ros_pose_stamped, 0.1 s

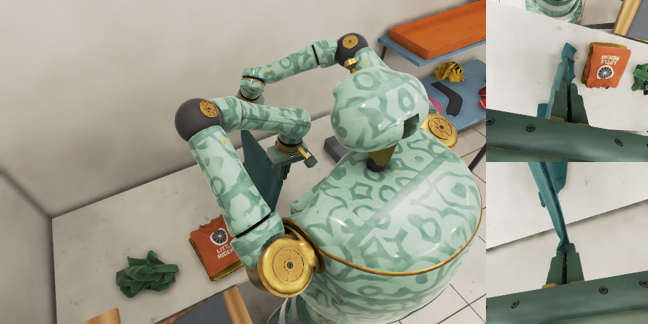R 584 -92 1157, 34 4 -94, 25 96 13, 3. L 291 -19 1158, 3 12 -99, 24 96 13, 3. Base. Camera -131 412 1914, 54 -37 -75, -62 -78 -6
right_pose: {position: {x: 0.5836, y: -0.0925, z: 1.1574}, orientation: {x: 0.133, y: 0.976, z: 0.041, w: 0.170}}
right_gripper: {position: 0.0026}
left_pose: {position: {x: 0.2912, y: -0.0187, z: 1.1581}, orientation: {x: 0.123, y: 0.990, z: 0.063, w: 0.009}}
left_gripper: {position: 0.0025}
base: {forward: 0.0000, left: 0.0000, turn_left: 0.000}

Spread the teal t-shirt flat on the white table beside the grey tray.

right_pose: {position: {x: 0.5779, y: -0.1130, z: 1.1394}, orientation: {x: 0.134, y: 0.977, z: 0.045, w: 0.162}}
right_gripper: {position: 0.0000}
left_pose: {position: {x: 0.2858, y: -0.0393, z: 1.1408}, orientation: {x: 0.123, y: 0.990, z: 0.062, w: 0.010}}
left_gripper: {position: 0.0000}
base: {forward: 0.0000, left: -0.0001, turn_left: 0.000}
